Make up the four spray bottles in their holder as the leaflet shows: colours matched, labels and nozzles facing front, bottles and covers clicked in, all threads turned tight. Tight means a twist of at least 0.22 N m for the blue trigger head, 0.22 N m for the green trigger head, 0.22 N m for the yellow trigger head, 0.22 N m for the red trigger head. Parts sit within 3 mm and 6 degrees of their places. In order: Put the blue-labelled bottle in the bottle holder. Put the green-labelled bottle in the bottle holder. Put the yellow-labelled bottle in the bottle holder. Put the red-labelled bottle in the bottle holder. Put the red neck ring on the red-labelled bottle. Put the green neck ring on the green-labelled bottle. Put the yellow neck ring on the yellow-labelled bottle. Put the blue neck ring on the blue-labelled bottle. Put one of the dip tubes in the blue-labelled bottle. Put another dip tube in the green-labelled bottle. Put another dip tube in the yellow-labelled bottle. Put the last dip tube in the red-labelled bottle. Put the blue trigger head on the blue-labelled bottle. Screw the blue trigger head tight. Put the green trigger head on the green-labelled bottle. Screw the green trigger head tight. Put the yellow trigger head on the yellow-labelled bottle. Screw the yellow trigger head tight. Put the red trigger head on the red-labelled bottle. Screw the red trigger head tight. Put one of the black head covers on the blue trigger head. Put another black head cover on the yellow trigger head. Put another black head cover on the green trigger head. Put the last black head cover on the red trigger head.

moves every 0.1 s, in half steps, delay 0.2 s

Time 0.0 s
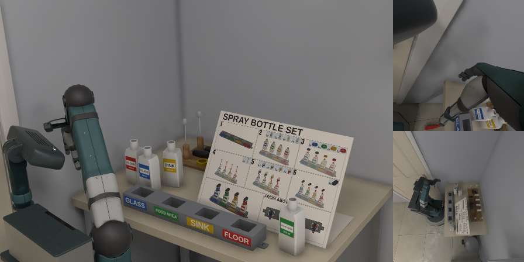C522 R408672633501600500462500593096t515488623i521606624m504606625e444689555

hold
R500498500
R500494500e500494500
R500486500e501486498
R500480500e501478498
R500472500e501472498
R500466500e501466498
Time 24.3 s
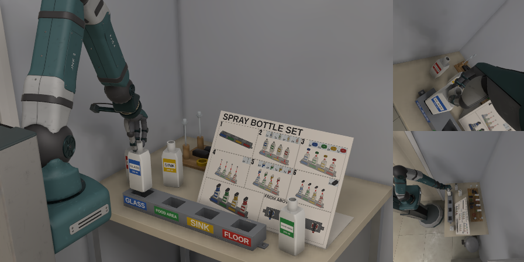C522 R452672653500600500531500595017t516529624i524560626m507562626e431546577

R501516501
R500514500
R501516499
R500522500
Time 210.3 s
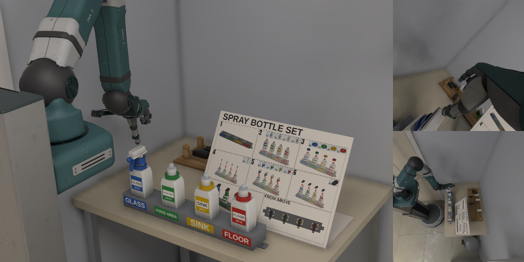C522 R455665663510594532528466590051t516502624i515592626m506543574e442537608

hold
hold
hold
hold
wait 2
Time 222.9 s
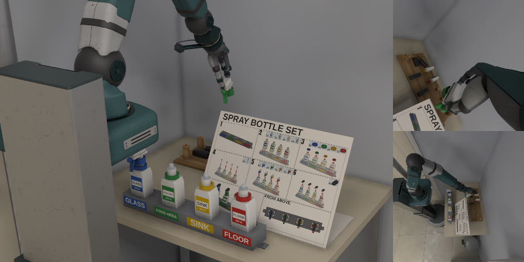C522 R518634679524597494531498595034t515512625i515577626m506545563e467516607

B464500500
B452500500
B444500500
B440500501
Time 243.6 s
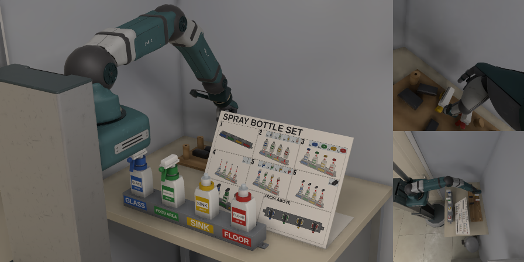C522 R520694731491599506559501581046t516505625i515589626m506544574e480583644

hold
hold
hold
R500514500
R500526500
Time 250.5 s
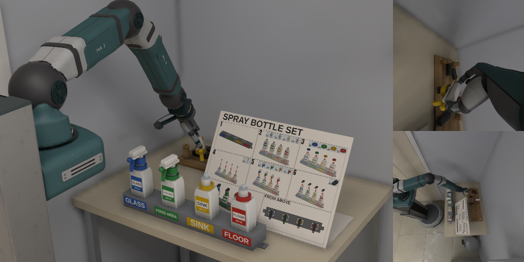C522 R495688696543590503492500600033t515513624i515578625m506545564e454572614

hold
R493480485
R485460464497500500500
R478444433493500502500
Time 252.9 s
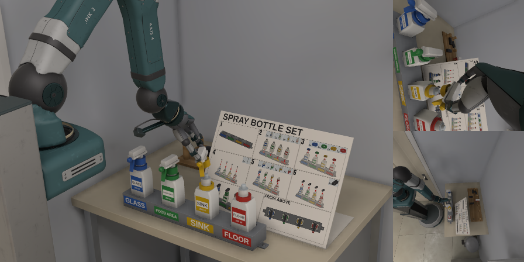C522 R497664617549587491518501598033t516513624i515578625m506545563e459529581

hold
hold
hold
hold
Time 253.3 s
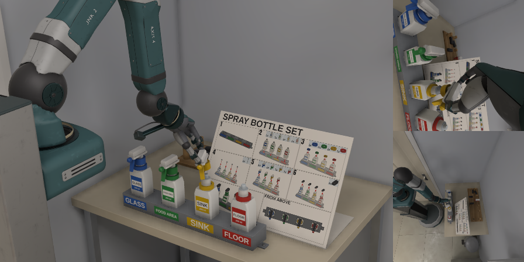C522 R497665616549587490518501598033t516513624i515578625m506545563e460530582

hold
Rt499511499
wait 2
R501510501497498500500
R501522501494496500500
R501528501
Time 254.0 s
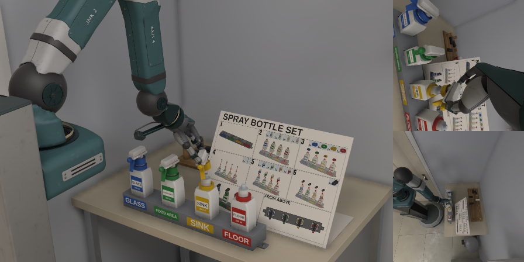C522 R497665616549586490518501598033t515513624i515578625m506545563e459530582

R500526500
R500520500
R500514500
R503510500
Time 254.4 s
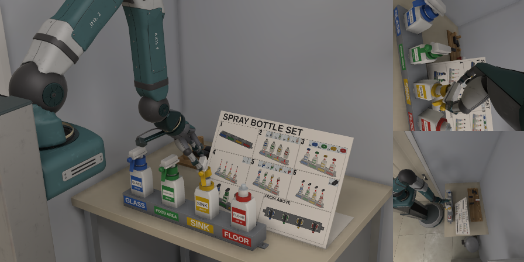C522 R498671616549586489516503599033t515513624i515578625m506545563e462534585

R504506498
R506502500
R507502498500500500500
R507504498500502500500
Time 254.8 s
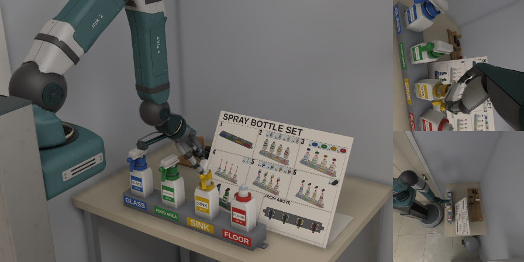C522 R498672616549586489516503599033t515513624i515578625m506545563e464536586

R506504497
R504504498
R501504499
hold
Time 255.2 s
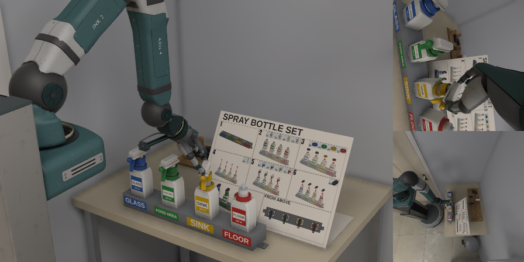C522 R500673616549586489517503598033t515514624i515579625m506545563e464537586

Rt502511499
hold
hold
R500500500
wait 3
R500500500
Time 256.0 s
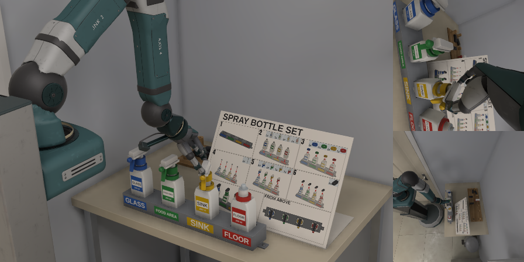C522 R499673616549586489517503598033t515513624i515579625m506545563e464537586

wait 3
Rt501508499i501492499
R501502499t500502500i500498500
R503504497t500499500i500501500
Rt500497500i500504500
Rt500495500i500506500m500500501
Rt501492500i501508500m500499505
Ri501508500m500498507
Rt500497500i500504500m500498508
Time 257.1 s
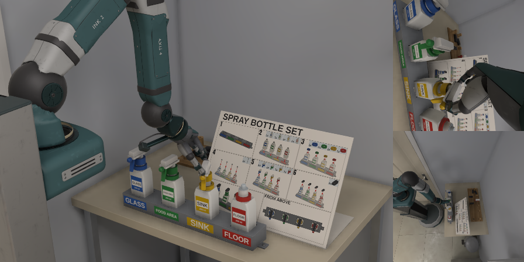C522 R500673616549586488517503598038t515511624i515582625m506545563e465538586

R503496500506506503500t500495500i500505500m500500506
R514486494527532512500m500501504
R532478486550560523500m500501503
R556480479563574527500
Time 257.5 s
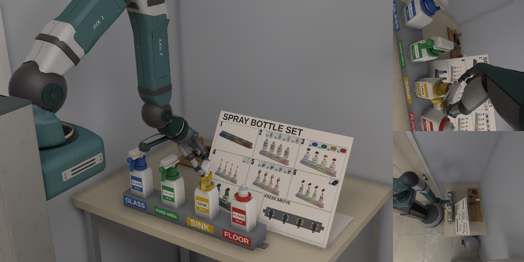C522 R500673616549587489519502598047t515504624i515590625m506543571e465538586

R572486480563572527500
R568498495554556521500
R548506510540536513500
R507508504521516507500
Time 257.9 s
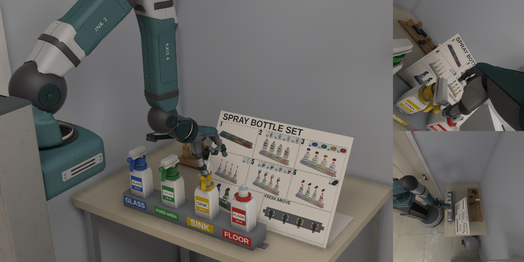C522 R509670613531595508563473573052t515501624i516593625m506544574e471539581

R470506494507502501500
R438504499500490500500
R424502516499484499500
R432502546500480500500
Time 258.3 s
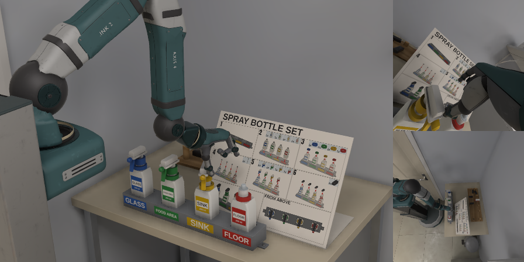C522 R512671615527594521575466556051t515502625i516593625m506544574e474543581

R452502568500480500500
R485502580500484500500
R518500577500490500500t502499500
R551500557500500500500t502500500
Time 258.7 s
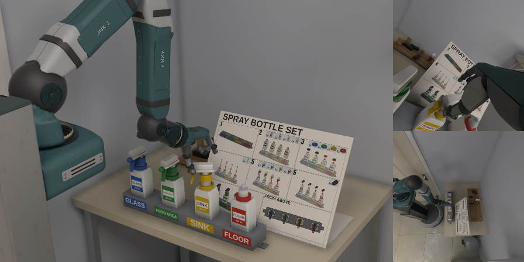C522 R499671623525594524567466565052t514501624i516593625m506544574e469543588

R573500528500508500500t502501500
R579500489501514501500
R568500457500518500500t500503500
R543500431500518500500t498503500
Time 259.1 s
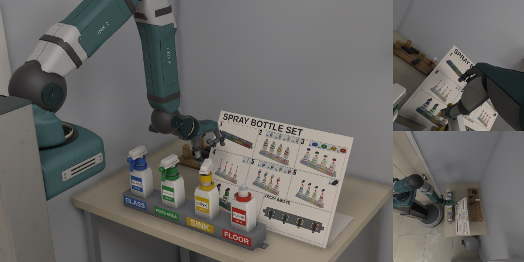C522 R508672634524594524566466567054t517499624i516593625m506544574e469545590

R515500418500516500500
R477502423t497500500
R448502442t497498500
R426502476500492497500
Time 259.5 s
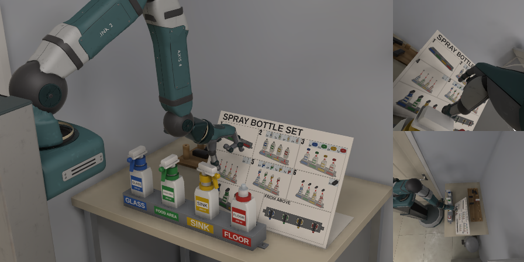C522 R517672622526594521574466558050t517503624i516593625m506544574e474544583

R421502511499486499500t499497500
R432502546500480500500
R454502569500480500500
R488502580500484500500t502498500
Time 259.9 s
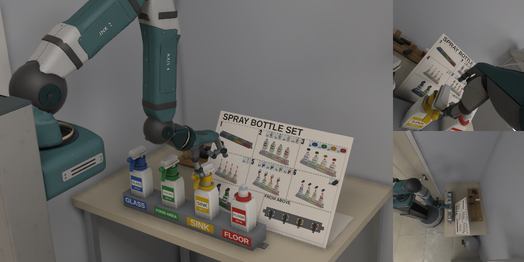C522 R504672616526594522572466561051t513502624i516593625m506544574e472544585

R520500577
R552500555501500501500t503501500
R573500525501508501500
R577500488500514500500t501503500
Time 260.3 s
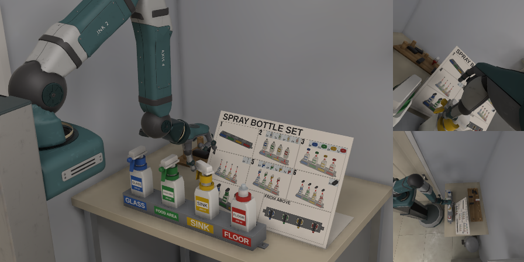C522 R501672631524594524565466568054t514499624i516593625m506544574e467545591

R568500454500518500500t500503500
R542500430500518500500t499503500
R512500418501516499500
R475502424t497500500
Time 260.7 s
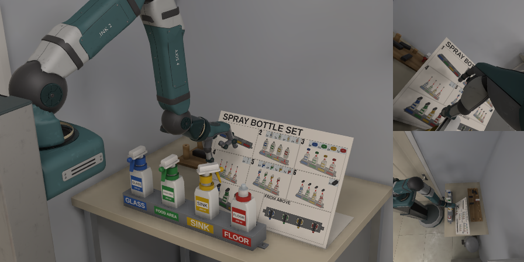C522 R516673630525594522571466562052t517501624i516593625m506544574e472546587

R446502443499502499500
R424502478499492499500t498498500
R420502512500484500500t499497500
R432504546500480500500
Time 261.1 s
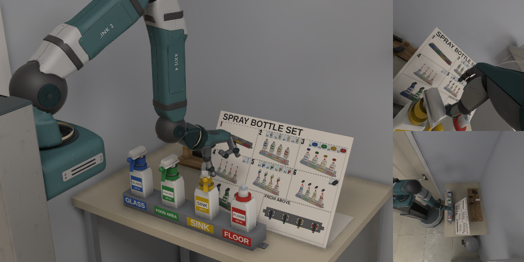C522 R512672615527594521575466557049t515504624i516593625m506544574e475545582

R455502570500480500500
R489502581500484500500t502498500
R522500576
R554500554500502503500t503501500
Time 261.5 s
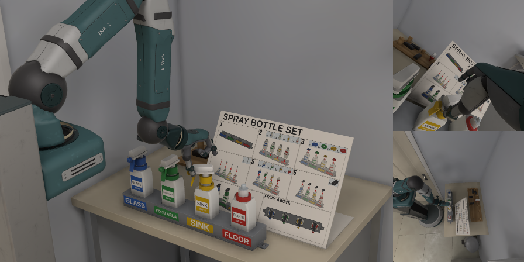C522 R499673623525594524567465566052t513501624i516593625m506544574e469545589

R574500524501510501500
R577500485500514500500t501503500
R567500453500516500500t500503500
R541500428500518500500
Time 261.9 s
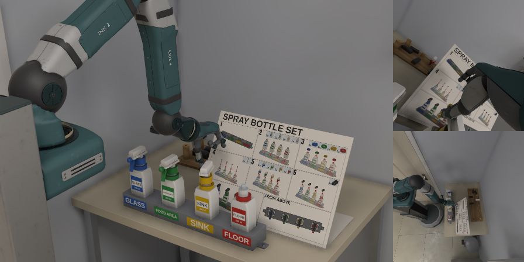C522 R509673634524594524567466566054t516499624i516593625m506544574e469546590

R512500418501516499500t498501500
R481502430t497500500
R462502450t497499500
R458502471
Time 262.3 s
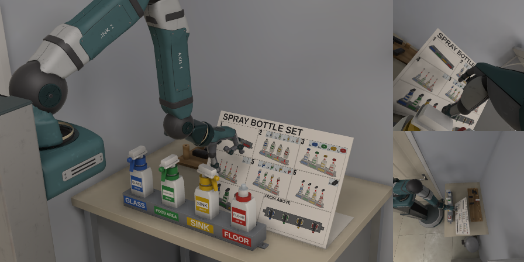C522 R517673621527594521575466557050t517503624i516593625m506544574e475546583

R463502490500496500500t499498500
R466502504499494501500t500497500
R466502512499492501500
R468500519500492500500
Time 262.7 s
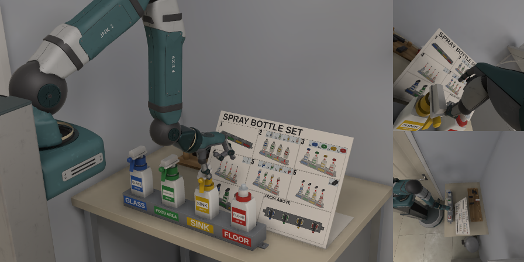C522 R510673615527594521574465557049t513504624i516593625m506544574e475545583

R474500519500492500500t505497500
R482500513t510496500
hold
Rt517496501
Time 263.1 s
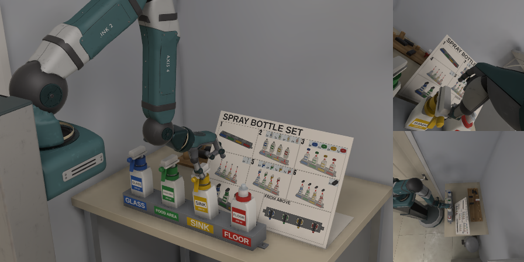C522 R504673618526594522571466562049t504504624i516593625m506544574e472545586

R503500497t519496502
R518500484501508501500t522496502
R532496472501512501500t524497501
R536482471501514501500t524497500
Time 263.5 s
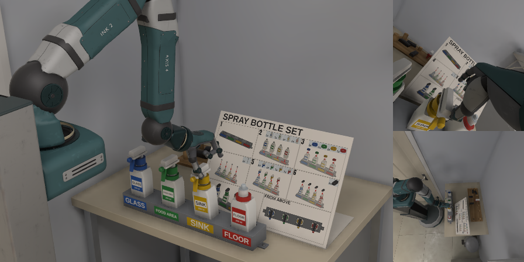C522 R503673619526594522570466563051t502502623i516593625m506544574e472545587

R529468481501510501500t517499499
R516458501501504501500
R503460523500496500500t505500500
R495474545500490500500t500501500
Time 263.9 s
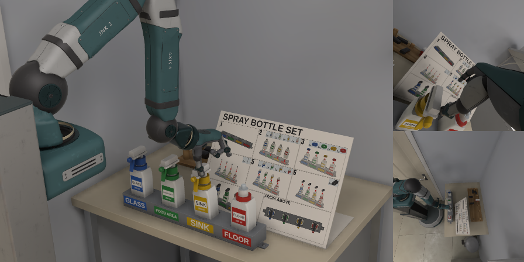C522 R509670615527594521574466558054t525499624i516593625m506544574e473542582

R493490554500490500500t489502501
R494498538t486502501
R498500514500498500500
R497500503
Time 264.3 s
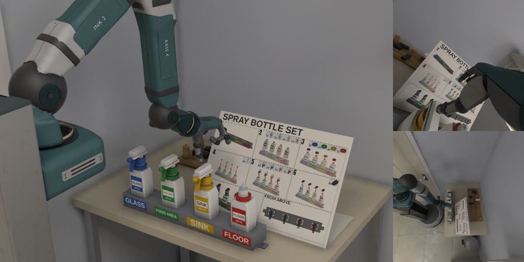C522 R508665623526594522571466562053t527500624i516593625m506544574e468537582

R499500501
R499500501500500500500
hold
hold
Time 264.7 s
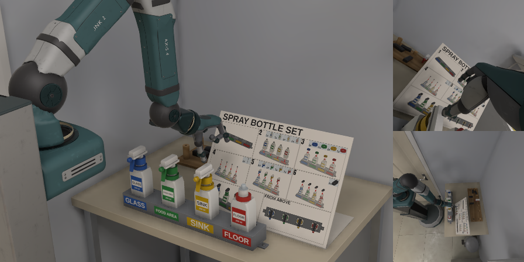C522 R508665624525594523570466563052t516501625i516593625m506544574e467538583

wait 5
R500508500
R501516501
R501520501
R501518501
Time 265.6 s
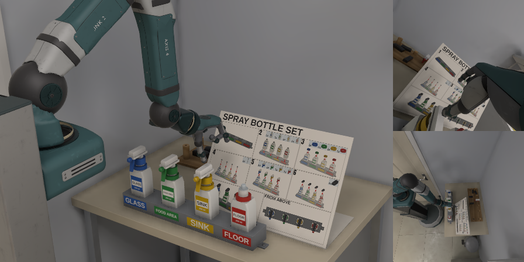C522 R508665624525594523570466563052t516501625i516593625m506544574e468538583

R501516501
R501522501t499498499
R501524501
R504524501t499496499
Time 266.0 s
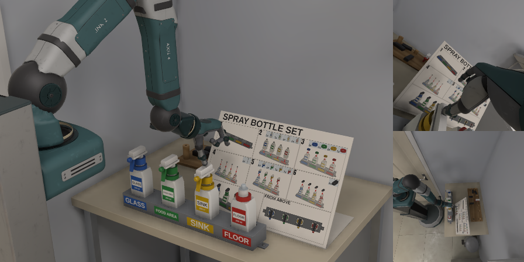C522 R508668625525594523570466563049t516504625i516593625m506544574e469540585

Rt499495500
R504518501t499494500
R504512501t499493500
R503506500
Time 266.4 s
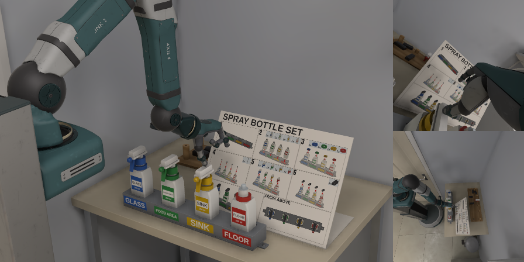C522 R508668625524595522571468563048t516505624i516593625m506544574e469540585

R501498499t499493500
R500490497t498493500
R499482499
R499478499t500501500
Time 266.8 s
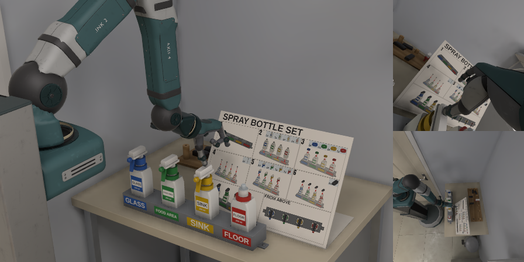C522 R508668625524595522571468563051t515502624i516593625m506544574e469540584

R500484500t501504500
hold
hold
hold
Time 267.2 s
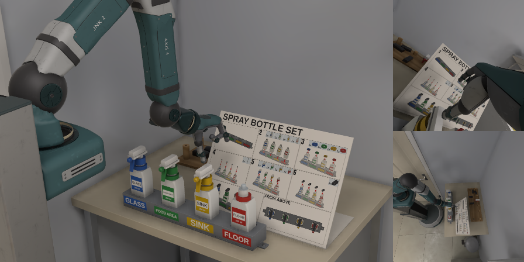C522 R508664625525594523570466563054t514499624i516593625m506544574e467537583

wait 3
R500480503499500504500t500503500i499498500
R502458507496500507500t501507501i500494501m500500498
R502434518493500513500t500502500i500498500m499500500
R502424530491500519500t500505500i500495500m500500499
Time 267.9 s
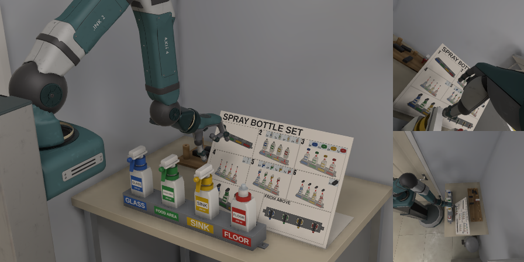C522 R508663625524594522571467563052t515501624i515592625m506544574e466536582

R501430540486500523500t499500500i500501500m500500501
R498448540486498523500t500505500i500496500m501500499
R495472534488500519500t500499500i500501500m500500501
R495492526492500514500
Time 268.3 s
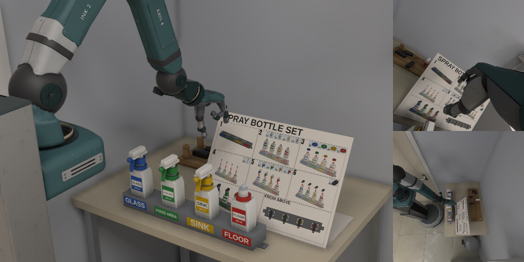C522 R508649630513598516574480564044t515506625i515588626m506544573e456524575

R496498516496500507500
R497500506
hold
hold
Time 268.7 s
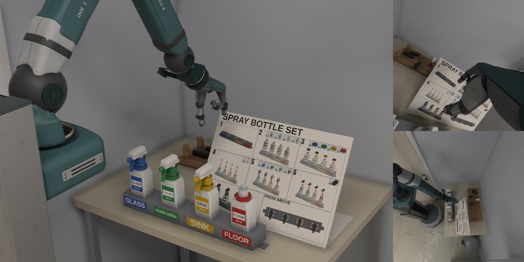C522 R507645635502599510575492565045t515506625i515588626m506544574e453522574

B503500500
B512500500
B526500500
B539500500
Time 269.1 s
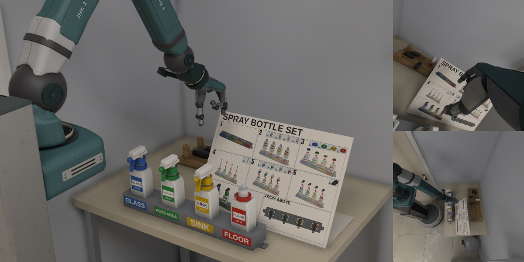C522 R507645636502599510575492565045t515506625i515588626m506544574e453522575

B550500500
B558500500
B563500500
B564500500
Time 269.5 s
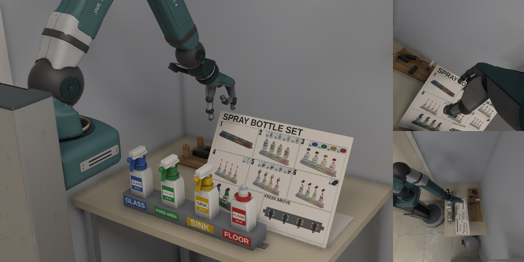C522 R516645648502599510575492565045t515506625i515588626m506544574e462522587

B563500500
B558500500
B550500500
B539500500
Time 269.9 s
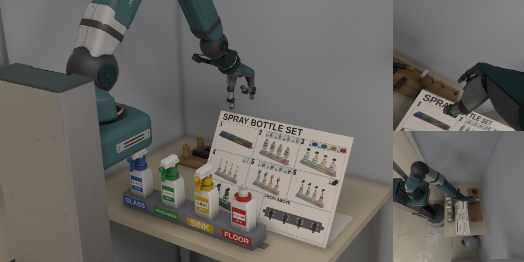C522 R531645670502599510575492566045t515506625i515588626m506544574e477522608

B526500500
B513500500
hold
hold
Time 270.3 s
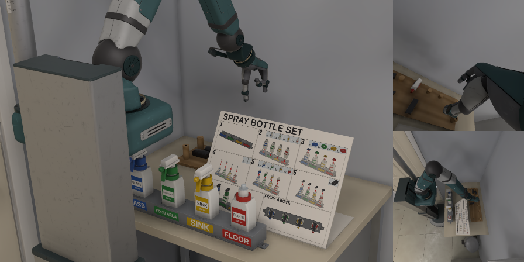C522 R542646684502599510575492566045t515506625i515588626m506544574e487522622

hold
hold
R498516517500496500500
R491536533500494500500
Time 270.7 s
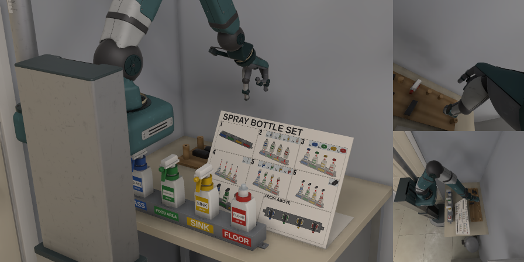C522 R542645684502599510575492565045t515506625i515588626m506544574e488522623

R487570554500492503500
R485596568502492504500
R486610575502496507500
R488610577502498510500
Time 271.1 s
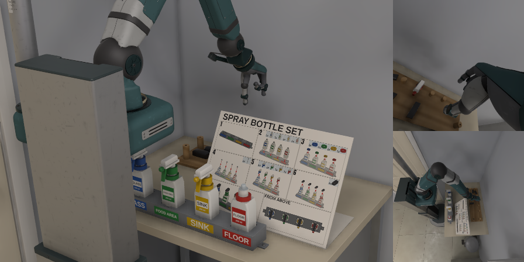C522 R540653691501599510573492568045t515506625i515588626m506544574e491528630

R488602574500500511500
R489590570502502510500
R492578561503502508500
R494568552503502506500
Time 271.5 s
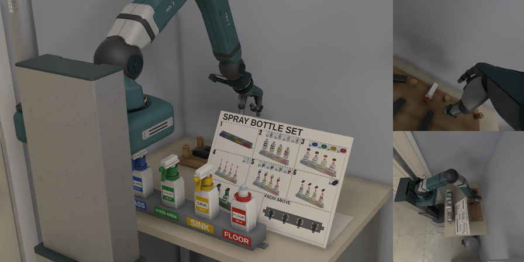C522 R538676706494599510572497570045t515506625i515588626m506544574e497547645

R497556538
R496544527501500501500
R498532517
R500522508
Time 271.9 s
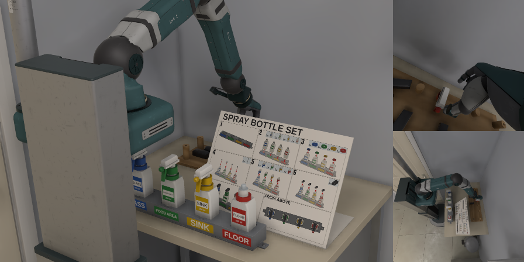C522 R537690717490599511572500569045t515506625i515588626m506544574e499562653

R500512503
hold
hold
R500500500500500500500
